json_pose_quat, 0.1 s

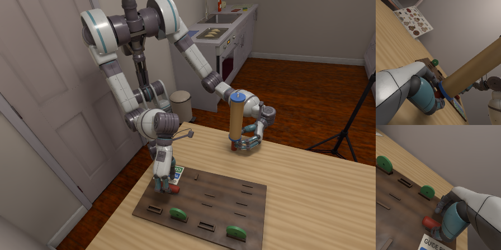R 709 -247 72, 1 0 -100, 60 -80 0, 40, tips 21 28 153, 34 88 155, 9 88 154. L 702 137 69, -37 -92 -11, -93 37 0, 23, tips 22 -36 153, 30 -80 155, 6 -80 155. Base. Camera 1195 -381 773, -68 36 -64, 55 83 -11
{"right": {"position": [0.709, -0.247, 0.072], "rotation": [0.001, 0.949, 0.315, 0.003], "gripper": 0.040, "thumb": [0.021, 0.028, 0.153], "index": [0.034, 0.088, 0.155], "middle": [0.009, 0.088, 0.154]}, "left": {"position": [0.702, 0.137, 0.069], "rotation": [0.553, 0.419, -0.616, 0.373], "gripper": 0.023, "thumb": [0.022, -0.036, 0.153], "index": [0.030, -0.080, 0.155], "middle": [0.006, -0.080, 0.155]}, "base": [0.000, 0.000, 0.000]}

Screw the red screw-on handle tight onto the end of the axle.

{"right": {"position": [0.709, -0.247, 0.058], "rotation": [0.002, 0.951, 0.310, 0.001], "index": [0.034, 0.089, 0.155], "middle": [0.009, 0.089, 0.154]}, "left": {"position": [0.701, 0.137, 0.068], "rotation": [0.554, 0.420, -0.615, 0.372], "gripper": 0.008, "thumb": [0.026, -0.071, 0.139], "index": [0.029, -0.055, 0.145], "middle": [0.007, -0.068, 0.150]}}
